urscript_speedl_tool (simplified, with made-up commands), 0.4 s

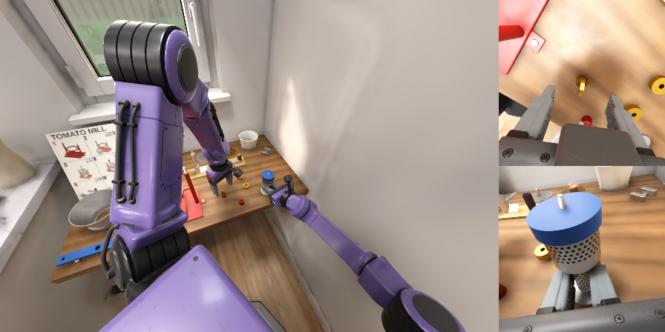R 79 589 469, -52 37 77, 83 0 56, 22. L -113 554 439, 0 100 0, 66 0 75, 68. Head 43 44. Camera 624, 0 70 71, 100 0 0

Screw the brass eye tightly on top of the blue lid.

right: speedl(in_tool([0.000, 0.000, 0.000, 0.00, 0.00, 0.00]), a=5)
right: rq_move(219)
left: speedl(in_tool([0.005, 0.000, 0.077, 0.00, 0.00, -0.01]), a=5)
left: rq_move(133)
set_head([0.00, 0.00])
